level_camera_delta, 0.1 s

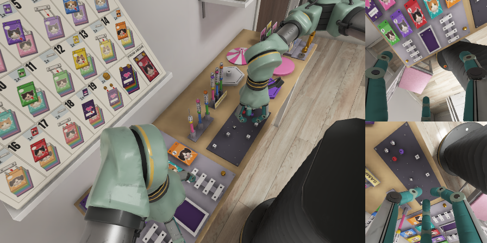R 157 565 434, -2 100 -2, -12 -2 -99, 21, tips 0 -18 147, 16 9 146, -16 10 146. L -90 442 110, 0 100 0, 60 0 80, 142, tips 0 82 147, 71 -41 147, -71 -41 147. Camera 699, -11 79 61, 99 14 0

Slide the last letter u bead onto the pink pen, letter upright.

R512567498501500498501t500500500i500500500m500500500 L500500500
